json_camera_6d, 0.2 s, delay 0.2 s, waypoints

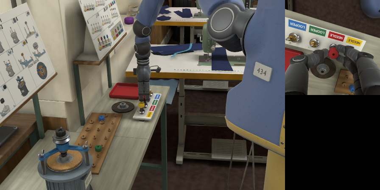R 10 8 1931, 4 89 45, -2 45 -89, 17, tips 0 -21 176, 15 18 178, -15 19 177. Base. Camera 936, -4 -90 -44
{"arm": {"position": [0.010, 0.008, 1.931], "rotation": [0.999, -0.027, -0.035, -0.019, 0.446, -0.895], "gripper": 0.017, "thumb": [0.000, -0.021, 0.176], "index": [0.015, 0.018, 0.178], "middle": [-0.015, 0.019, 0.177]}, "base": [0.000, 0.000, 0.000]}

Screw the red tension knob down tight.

{"arm": {"position": [0.010, 0.007, 1.931], "rotation": [0.903, 0.155, -0.401, -0.428, 0.417, -0.802], "gripper": 0.003, "thumb": [0.000, 0.002, 0.166], "index": [0.015, 0.001, 0.171], "middle": [-0.015, 0.003, 0.171]}, "base": [0.000, 0.000, 0.000]}
